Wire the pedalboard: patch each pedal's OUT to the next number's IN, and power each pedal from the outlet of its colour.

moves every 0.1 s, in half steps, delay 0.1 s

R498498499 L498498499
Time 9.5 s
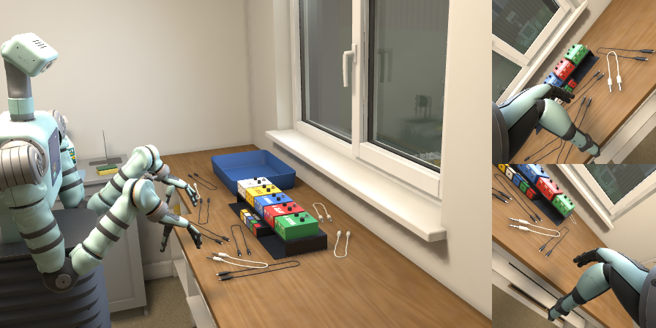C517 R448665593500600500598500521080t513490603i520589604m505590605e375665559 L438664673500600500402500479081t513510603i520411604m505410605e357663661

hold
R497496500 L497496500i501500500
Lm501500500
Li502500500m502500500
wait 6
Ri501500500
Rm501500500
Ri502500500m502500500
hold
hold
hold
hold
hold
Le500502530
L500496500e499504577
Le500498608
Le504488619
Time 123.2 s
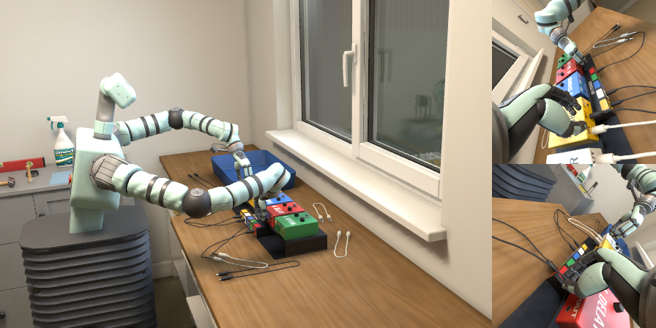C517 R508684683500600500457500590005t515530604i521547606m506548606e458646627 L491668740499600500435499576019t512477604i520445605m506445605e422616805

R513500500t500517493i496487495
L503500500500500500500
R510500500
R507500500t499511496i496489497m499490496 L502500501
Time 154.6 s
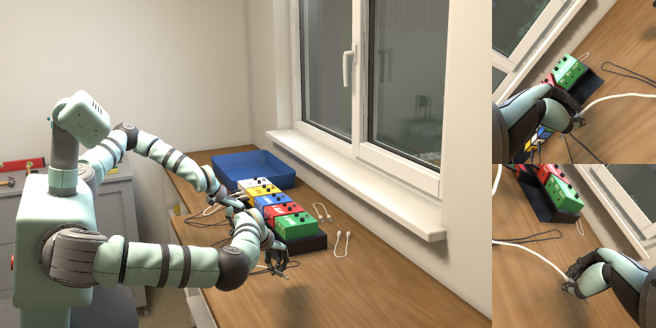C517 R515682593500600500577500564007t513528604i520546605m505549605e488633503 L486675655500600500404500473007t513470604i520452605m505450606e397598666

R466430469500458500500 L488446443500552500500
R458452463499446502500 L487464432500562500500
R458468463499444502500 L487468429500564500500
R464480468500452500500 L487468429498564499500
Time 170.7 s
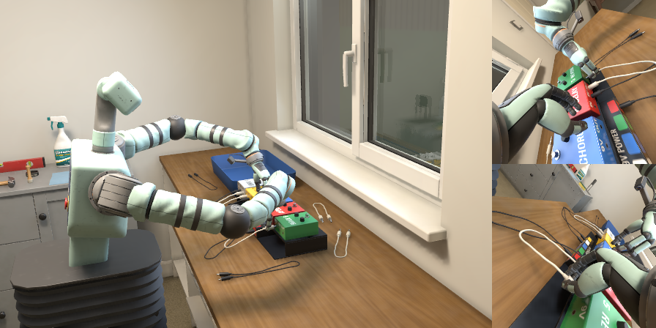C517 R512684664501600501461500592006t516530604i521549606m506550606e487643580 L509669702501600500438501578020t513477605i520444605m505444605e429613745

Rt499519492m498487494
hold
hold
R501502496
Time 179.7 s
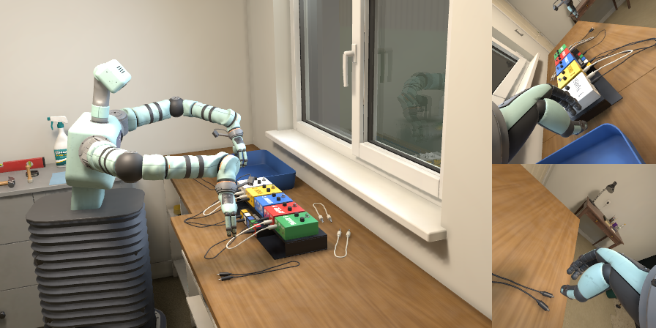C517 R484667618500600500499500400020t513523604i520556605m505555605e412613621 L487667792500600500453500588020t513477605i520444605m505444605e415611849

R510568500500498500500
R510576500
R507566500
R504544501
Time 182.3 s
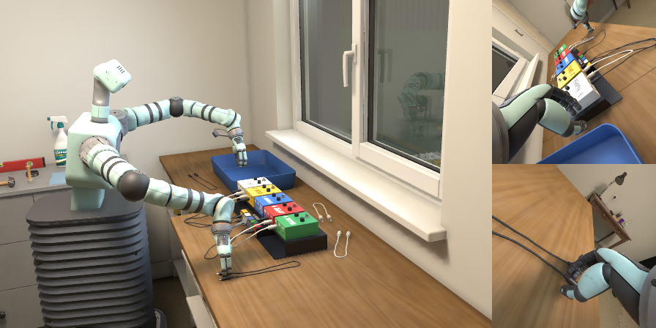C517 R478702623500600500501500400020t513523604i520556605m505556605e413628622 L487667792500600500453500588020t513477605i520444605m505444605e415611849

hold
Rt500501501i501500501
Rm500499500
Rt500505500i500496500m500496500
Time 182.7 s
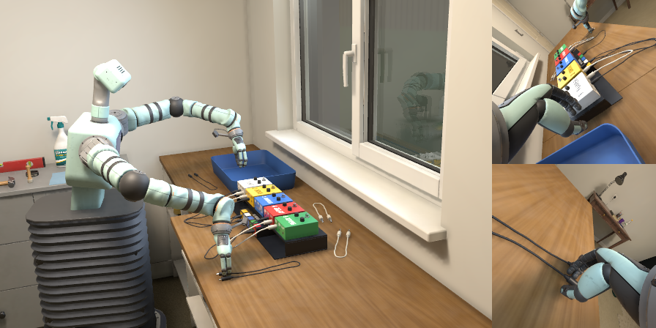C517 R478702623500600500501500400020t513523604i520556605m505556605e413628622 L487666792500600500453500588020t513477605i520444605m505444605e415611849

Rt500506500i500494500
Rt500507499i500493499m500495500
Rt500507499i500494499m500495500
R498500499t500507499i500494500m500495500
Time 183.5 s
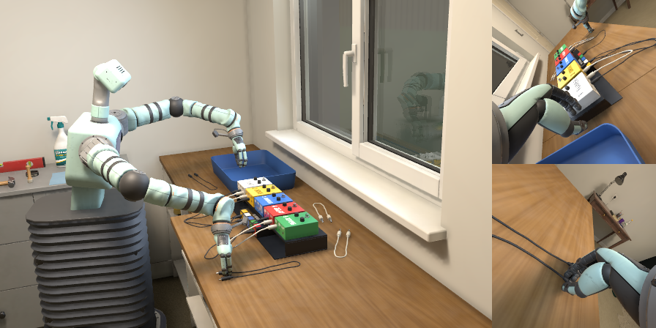C517 R478702623500600500501500400008t513527605i520546606m505551606e413628622 L487666793500600500453500588020t513477605i520444605m505444605e415611849

R498498499t502521492i498493496m499490496
R497480500t502521492i498492495
R497456500i498490495m499489495
R499426502i498490496 L498496486500496500500
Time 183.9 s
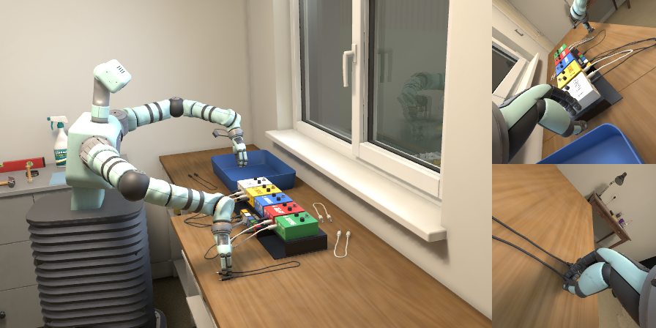C517 R478701623500600500501500400005t512530604i520546606m505550605e413627622 L487667792500600500453500588020t513477605i520444605m505444605e415611849

R499402502498498499500 L498496466500494500500
R498394509500490500500 L499498446500490500500
R498398516500478500500 L501500430498486499500
R499426527500460500500 L503498424500484497500
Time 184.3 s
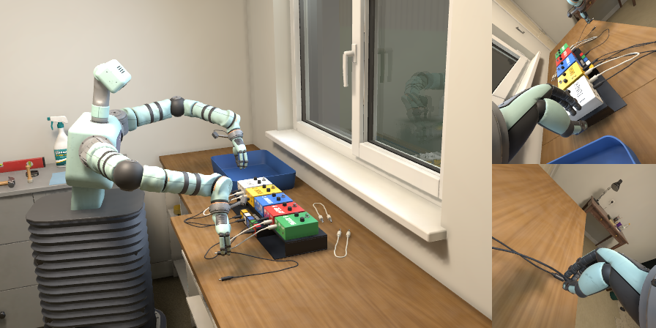C517 R478682624501600500504500400005t512530604i520546606m504549605e410617620 L487667785499600500449499586020t513477605i520444605m505444605e417610846

R501460538499446502500 L502498426501486498500e529482449
R503482542500440500500 L501498440500488500500e521482456
R501490544500438500500 L499498459498492499500
R500492546500438500500 L499498479498496499500
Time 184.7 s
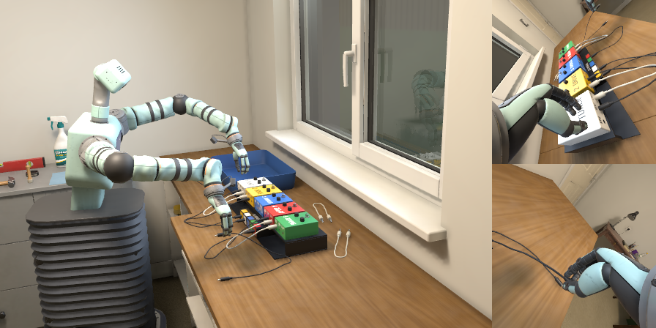C517 R479672631500600500540499408005t512530604i520546606m504549605e404611617 L489667770500600501440499580020t513477605i520444605m505444605e423606836

R500492546502438501500
R500494546502438501500
R500494546501438498500
R501494544501438498500
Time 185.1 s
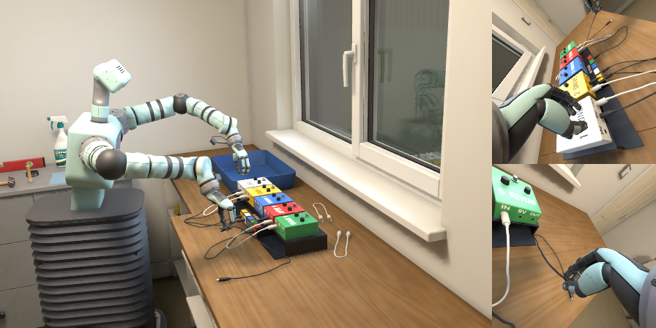C517 R479671642500600499581500442005t513530604i520546606m504549605e398607615 L489667767500600500439500579020t513477605i520444605m505444605e423605834

R501494544503438500500
R501494544502438501500
R501494544500438500500
R501494544501438498500
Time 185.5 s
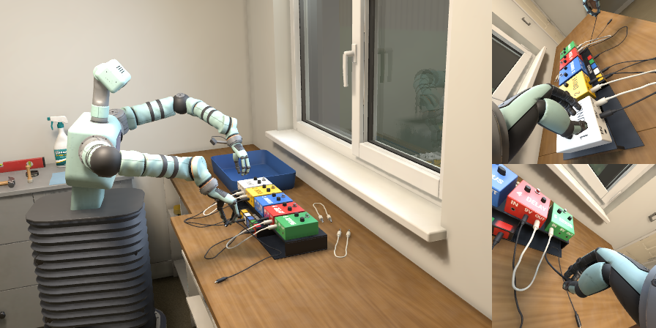C517 R480670651500600499599500486005t513530604i520546606m504549605e396606615 L489667767500600500439500579020t513477605i520444605m505444605e423605834

R501492544503438500500
R501492544502438501500
R503494542500438500500
R503494542500436500500
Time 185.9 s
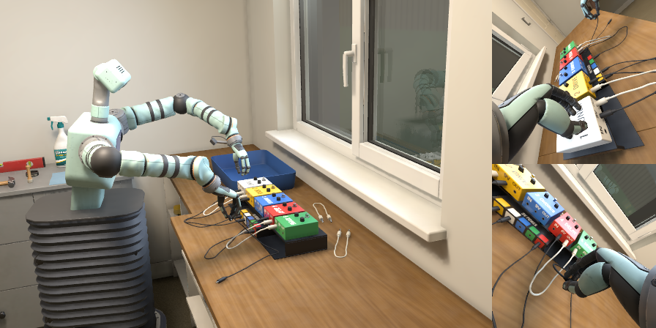C517 R481669659500600500596500527005t513530604i520546606m504549605e397607615 L489667767500600500439500579020t513477605i520444605m505444605e423605834

R501494544502436501500
R500494546502438501500e539530512
R501494544501438498500
R501494544501436498500
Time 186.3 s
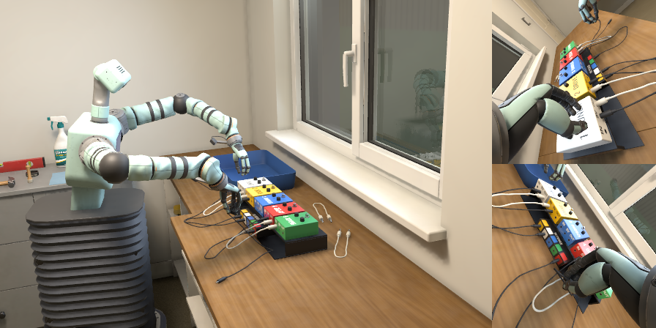C517 R481669669499600500573500568005t513530604i520546606m504549605e403612617 L489667767500600500439500579020t513477605i520444605m505444605e423605834

R501492544500438500500
R500492546500438500500
R500494546500438500500
R501494544500438500500
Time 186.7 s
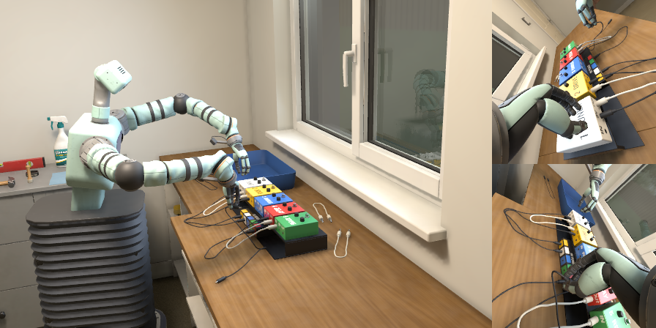C517 R482668679499600501534500594005t513530604i520546606m504549605e413620621 L489667767500600500439500579020t513477605i520444605m505444605e423605835

R501494544500438500500
R500494546500440500500
R500494543498442499500
R499494534498452499500
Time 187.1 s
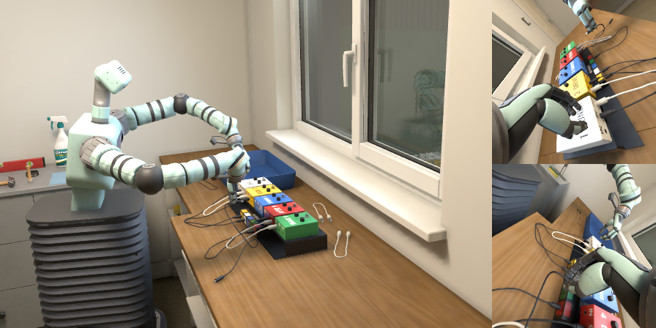C517 R483668689499600501481499598005t513530604i520546606m504549605e428627634 L489667767500600500439500579020t513477605i520444605m505444605e423605835

R499494524500466500500
R497494513500482500500
hold
hold
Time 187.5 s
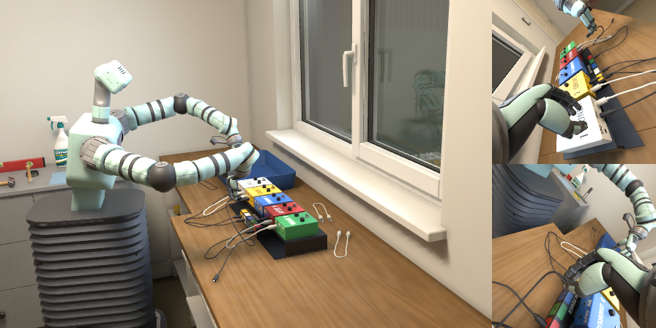C517 R483667694499600500460499592005t513530604i520546606m504549605e432627639 L489667767500600500439500579020t513477605i520444605m505444605e423605835

hold
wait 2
R497498500
hold
hold
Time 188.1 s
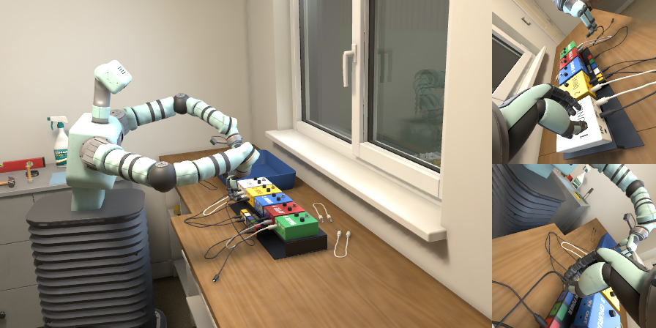C517 R483667693499600500460499592005t513530604i520546606m504549605e432627639 L489667767500600500439500579020t513477605i520444605m505444605e423605835

R478506496498504499500 L503496482500486500500
R463518492498506499500e474502472 L511496466500472500500
R473544492500506497500 L512494461501470498500
R492572497 L510494467501474498500
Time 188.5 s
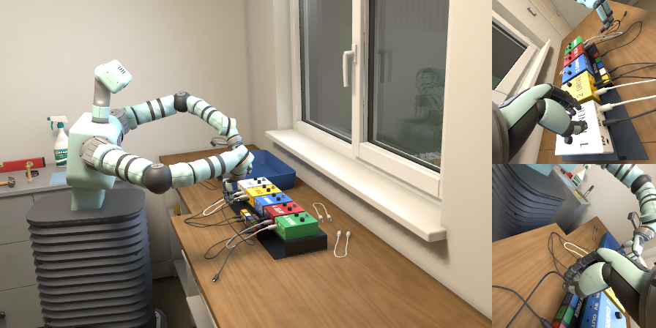C517 R479671692500600499463500593005t513530604i520546606m504549605e428627635 L491667762500600500429500570020t513477605i520444605m505444605e425602830

R506588505 L508496483498484499500
R515586509
R520570513 L498498503
R523552513
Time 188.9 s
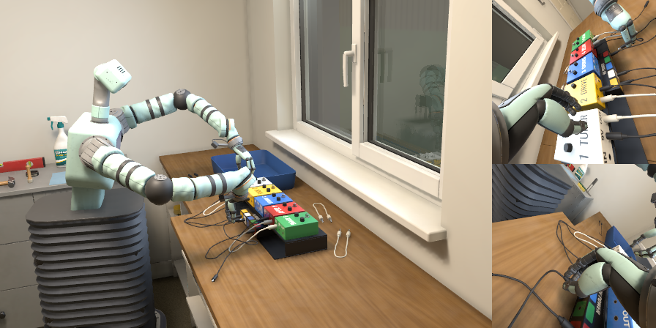C517 R481690693500600500464500593005t513530604i520546606m504549605e428637638 L493667759500600500422500563020t513477605i520444605m505444605e426599824

R524532511
R524516508
R514504505
R502498504
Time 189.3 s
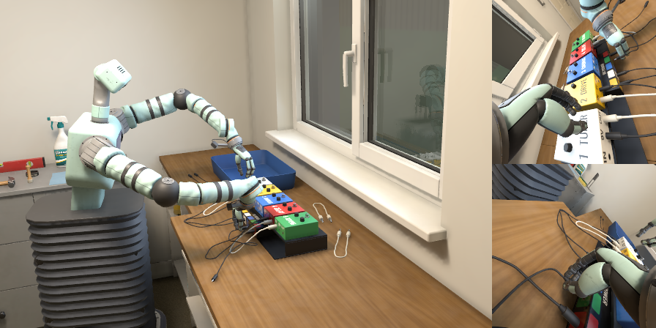C517 R487697695500600500464500593005t513530604i520546606m504549605e432642646 L492667758500600500422500563020t513477605i520444605m505444605e426599824

hold
hold
hold
hold
R503496502500504500500
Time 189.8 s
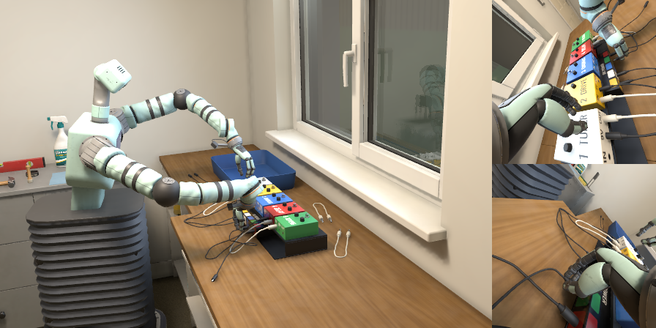C517 R487697695500600500464500593005t513530604i520546606m504549605e432642646 L492667759500600500422500563020t513477605i520444605m505444605e426599824

R509496502501508498500
R509496505501506498500
R506496505
R508496506
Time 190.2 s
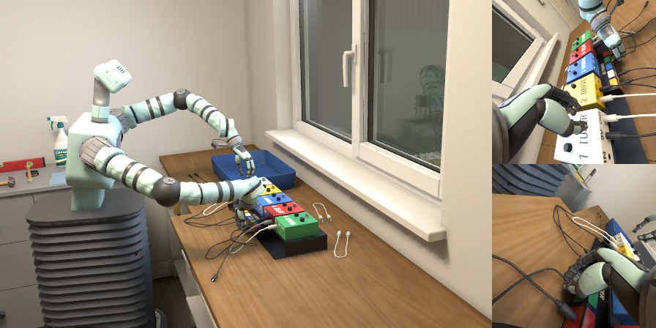C517 R489697696500600500468500595005t513530604i520546606m504549605e433643647 L492667758500600500422500563020t513477605i520444605m505444605e426599824

R509496505
hold
R505496504
hold
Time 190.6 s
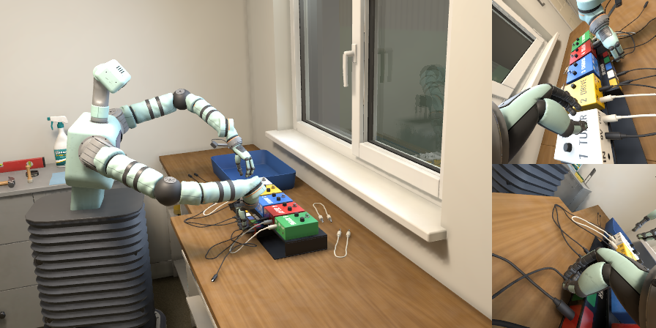C517 R490697696500600500467500595005t514530604i521546606m504549605e434643648 L492667758500600500422500563020t513477605i520444605m505444605e426599824

hold
R519496502t501520492
R530498503
R525498504
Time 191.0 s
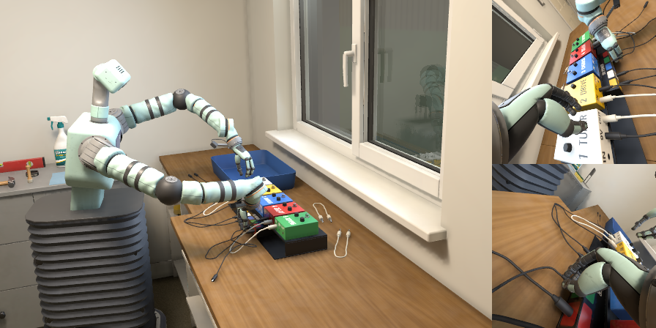C517 R492697696500600500467500594005t516531604i521547606m505550606e434643650 L492666758501600500422501563020t513477605i520444605m505444605e426599824

hold
hold
hold
R514498501t498518492i495485494m500485494
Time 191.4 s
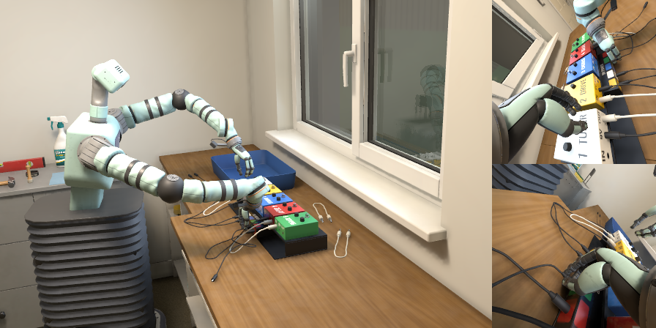C517 R493697696500600500467500594004t517534604i523550607m505552606e436643653 L492666759501600500422501563020t513477605i520444605m505444605e426599824

R519498502t498519491i495484494m500485493
R519498502
hold
R514500501
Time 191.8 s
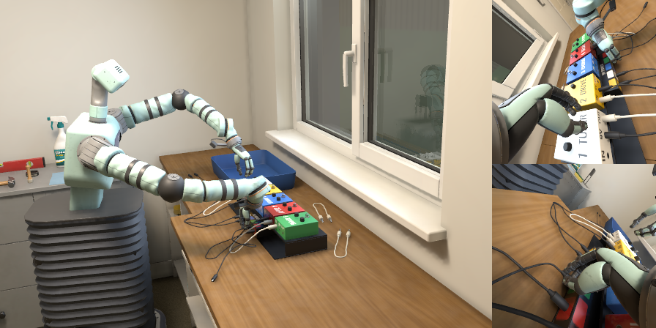C517 R493697696500600500467500594004t518536603i525552607m507553607e437642654 L492666759501600500422501563020t513477605i520444605m505444605e426599824

hold
R512500501t498513495i494487496m498487495
R499498502t499504499i497495499m499495499
R486496499t500499500i500501500m500501500
R486498499t501499500
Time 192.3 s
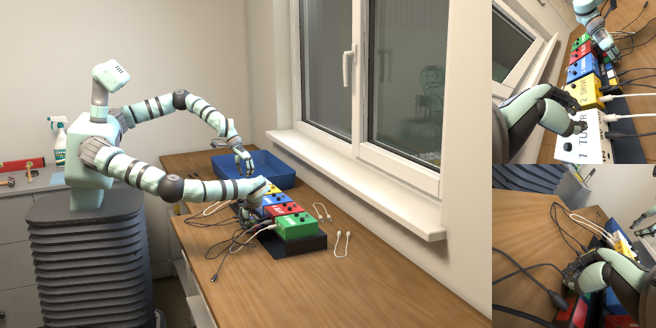C517 R493697696500600500467500594005t517535604i525552607m507554607e436642653 L492667759500600500422500563020t513477605i520444605m505444605e426600824

Rt501499499i501503499m500502499
R492494501t501499500i500503500m500503500
Rt500494500i499507499m500505499
Rt497491500i497504499m499502499
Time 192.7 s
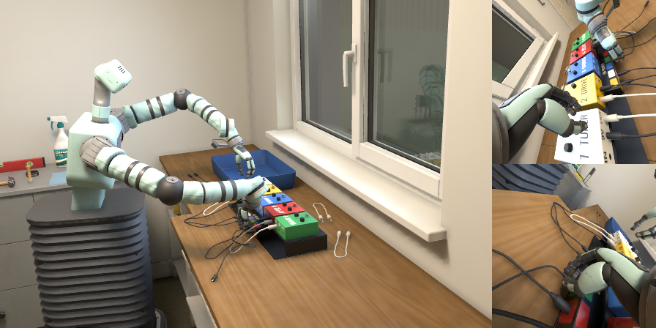C517 R492697696501600500467500595010t517533603i525555607m507556607e434643649 L493667759500600500422500563020t513477605i520444605m505444605e426599825

Rt496492501i496501499m499499499
Ri496498499m499497499
R497484500t498497501
R493462500t499498500 L496498502502500501500
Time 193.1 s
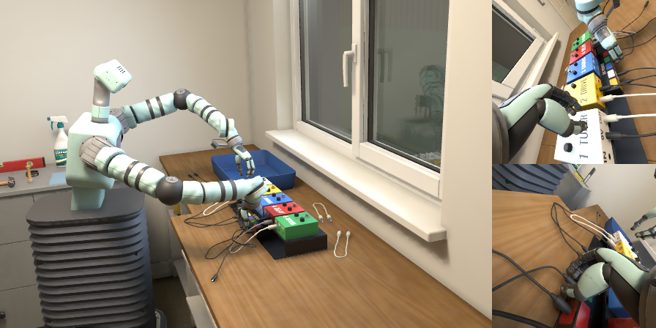C517 R492697696500600500467500595019t514524604i521557606m506556606e434643649 L493667759500600500422500563020t513477605i520444605m505444605e426599824

R487440497t499499500
R482422497e497458475
R477410490500506500500
R471408478500514500500
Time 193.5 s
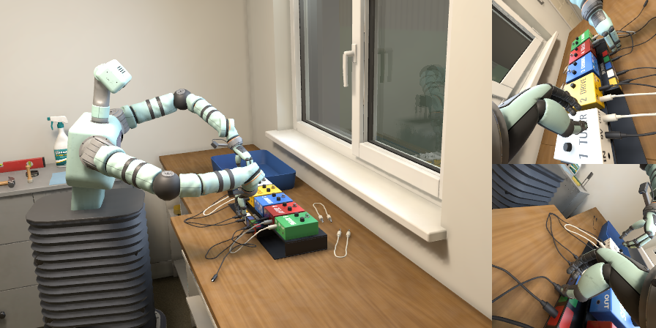C517 R489683695501600500468500595020t513523604i520556605m506556605e433636644 L492667759500600500422499563020t513477605i520444605m505444605e426599824

R472422464502526501500 L497496500
R476452446502544501500
R482478435502556501500
R486490433502558501500
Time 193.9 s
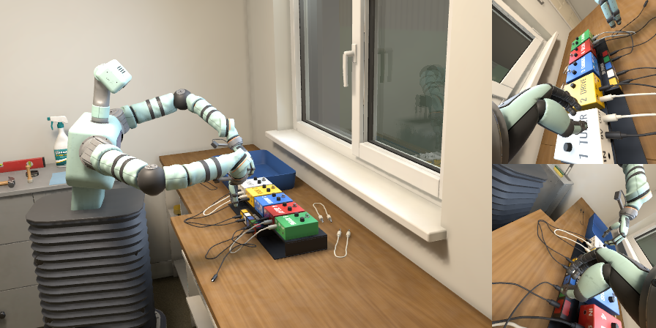C517 R484670685501600500494500600020t513523604i520556605m506556605e425627631 L492667759500600500422499563020t513477605i520444605m505444605e426599824

R487494435500558503500
R488496437499560502500
R488496437500560500500
R486494436500558500500
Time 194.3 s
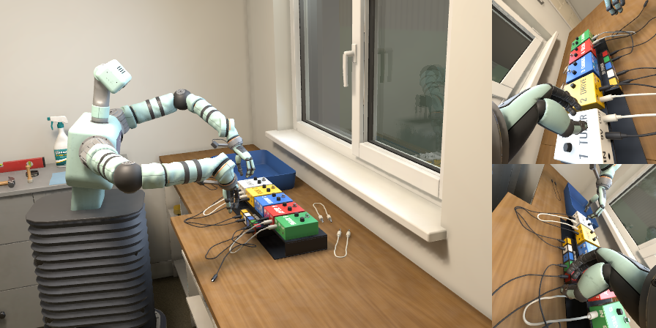C517 R482669671500600500539500592020t513523604i520556605m506556605e410620620 L492667758500600500422499563020t513477605i520444605m505444605e426599824

R486494436500558500500
R486496436500558500500
R486496436500558500500
R487494435500558500500
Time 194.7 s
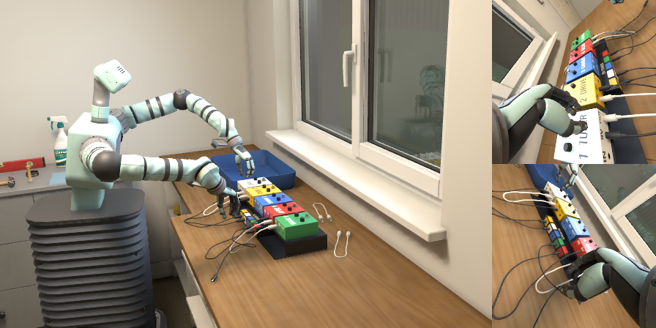C517 R479669656500600500575500566020t513523604i520556605m506556605e398609615 L492667758500600500422499563020t513477605i520444605m505444605e426599824

R486496436500558500500
R486494436500558500500
R486494436500560500500
R486494436500560500500
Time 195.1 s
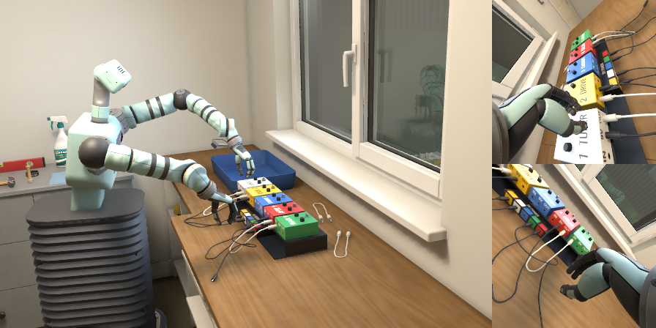C517 R477668640500600501598500522020t513523604i520556605m506556605e388597615 L492667758500600500422499563020t513477605i520444605m505444605e426599824

R486496436499558502500
R488494440499556502500
R489494449498548499500
R492494461498536499500
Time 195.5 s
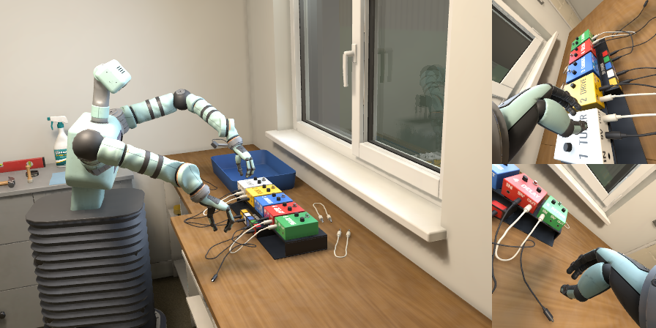C517 R475668627500600500599500485020t513523604i520556605m506556605e386594615 L492667758500600500422499563020t513477605i520444605m505444605e426599824

R494496478500522500500
R496496492500510500500
hold
hold
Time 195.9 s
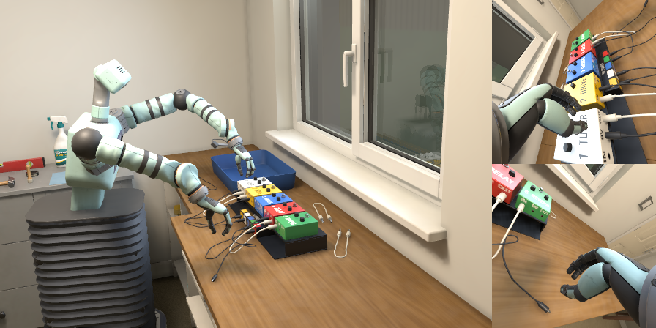C517 R474668623500600500596500471020t513523604i520556605m506556605e385593616 L492667758500600500422499563020t513477605i520444605m505444605e426599824

hold
hold
hold
R498496503
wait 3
R496520505
R498544509
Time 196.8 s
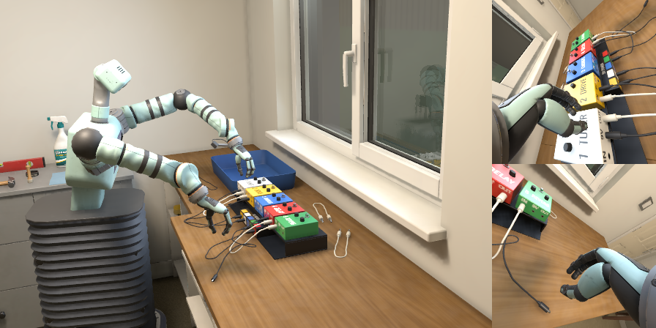C517 R474668623500600500596500471020t513523604i520556605m506556605e385593616 L492667759500600500422499563020t513477605i520444605m505444605e426599824

R499562512500498500500
R499570512
R497560510
R498542509
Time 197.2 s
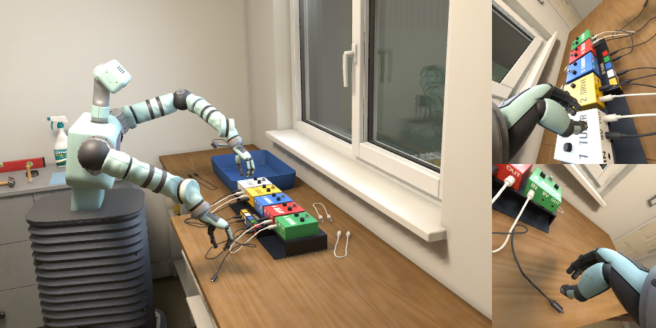C517 R474683625500600500596500472020t513523604i520556605m506556605e389601614 L492667758500600500422499563020t513477605i520444605m505444605e426599824

R498520506
hold
hold
hold
hold
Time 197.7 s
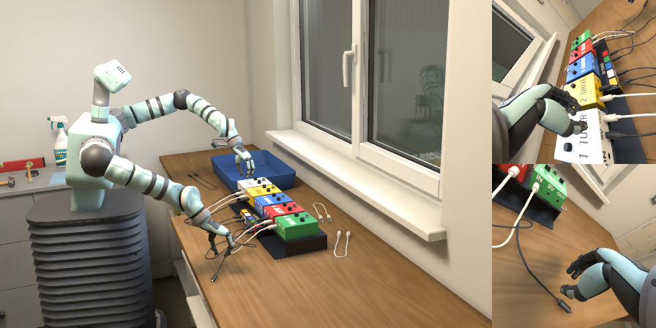C517 R474687626500600500596500472020t513523604i520556605m506556605e391605613 L492667759500600500422499563020t513477605i520444605m505444605e426599824

hold
R498496499
hold
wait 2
R489508491
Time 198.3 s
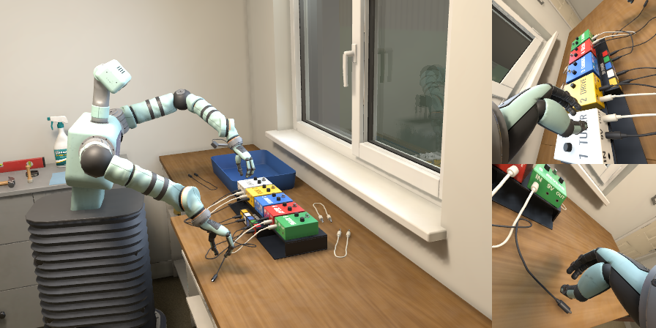C517 R475687626500600500596500472020t513523604i520556605m506556605e391605613 L492667758500600500422499563020t513477605i520444605m505444605e426599824

R481522478
R476534469
R474542465497500500500
R481542475
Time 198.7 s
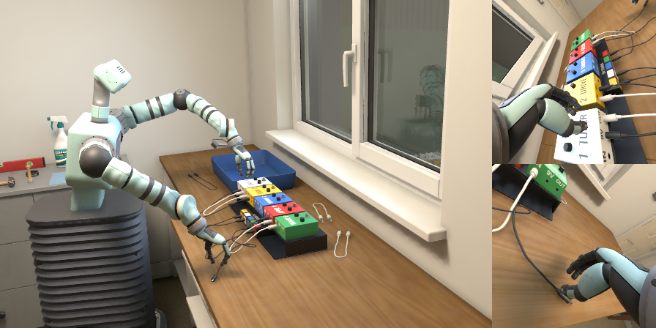C517 R470695619500600500596500472020t513523604i520556605m506556605e390606613 L492667758500600500422499563020t513477605i520444605m505444605e426599824

R490536493
R496526499
R497516500
R498506503
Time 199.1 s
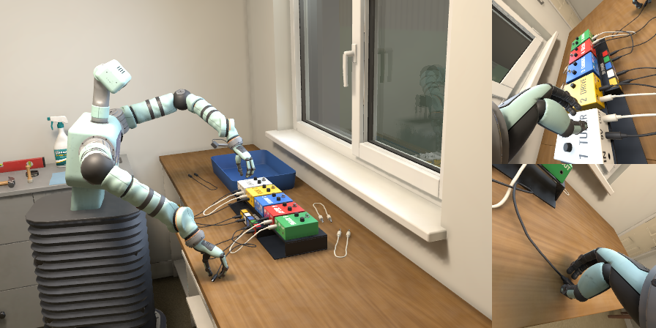C517 R469702618500600499596500472020t513523604i520556605m506556605e390610612 L492667758500600500422499563020t513477605i520444605m505444605e426599824

hold
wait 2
Rt500504500i500495500m500495500
hold
Rm500495500
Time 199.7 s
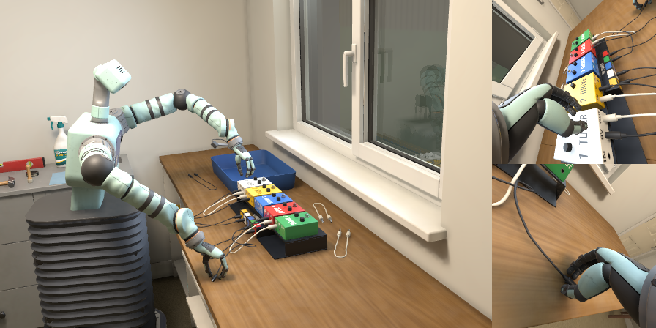C517 R469702618500600499596500472019t513524604i520555605m506555605e391611612 L492667759500600500422499563020t513477605i520444605m505444605e426599824

R497498500t500504500i500495500m500495500
Rt500504500i500495500m500495500
Rt500504500i500495500m500495500
Rt500499500i500494500m500500499
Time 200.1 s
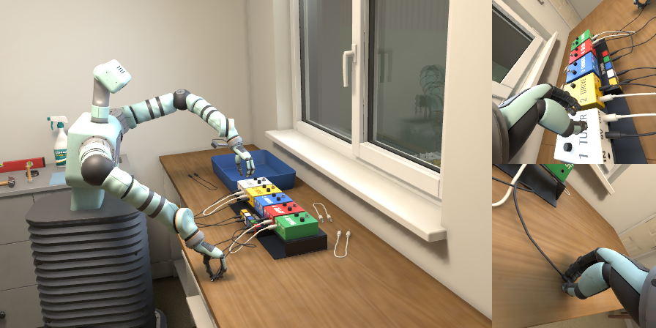C517 R469702618500600499596500472010t513527605i520549606m506549606e390611612 L492667759500600500422499563020t513477605i520444605m505444605e426599824

Ri500494500
Rt500505499i499498500m499497499
Rt501514496i498497498m499493498
Rt502521493i498494496m499490496
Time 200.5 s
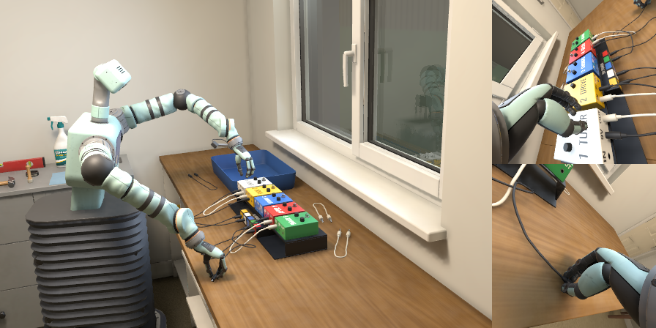C517 R469702618500600499596500472008t513526605i521545606m506549605e390611612 L492667758500600500422499563020t513477605i520444605m505444605e426599824

Rt503521492i498492496m499490495
R497486500i498491496m499489495
R497462500
R499434502m500490495
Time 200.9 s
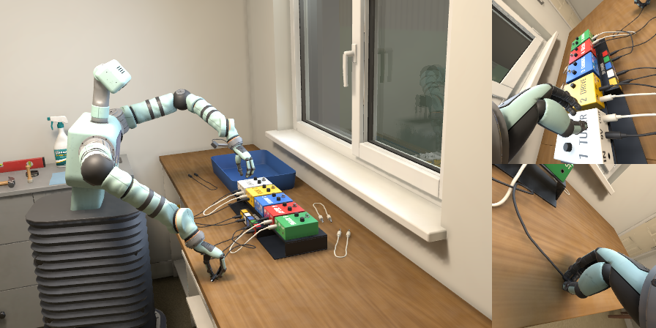C517 R469701618500600499596500472005t513529604i520546605m505547605e390610612 L492667758500600500422499563020t513477605i520444605m505444605e426599824

R498410503
R497398510500494500500
R500394523500484500500 L496496502
R501414541500468500500
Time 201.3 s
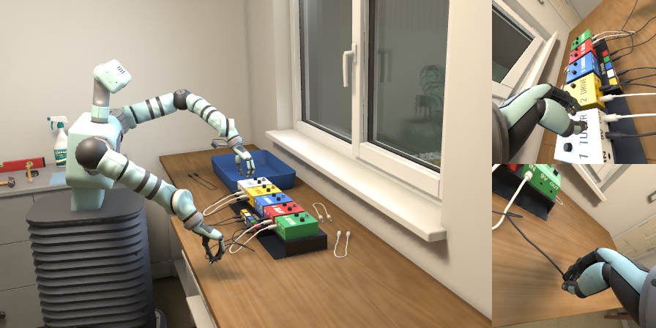C517 R469684618500600499596500473005t513529604i520546605m506547605e387597614 L492667759500600500422499563020t513477605i520444605m505444605e426599824

R504446564502452501500
R506472578502442501500
R508486582501438498500
R508492582501436498500
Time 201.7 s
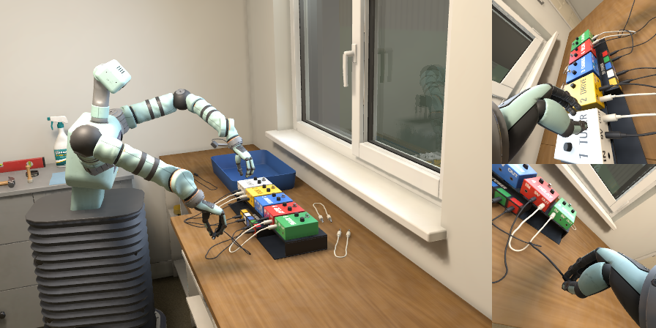C517 R471671633500600499599500512005t513529604i520546605m506547605e385592616 L492667759500600500422499563020t513477605i520444605m505444605e426599824

R505492582502436501500
R504492584502436501500
R505492585502436501500
R506492583502438501500e545554497
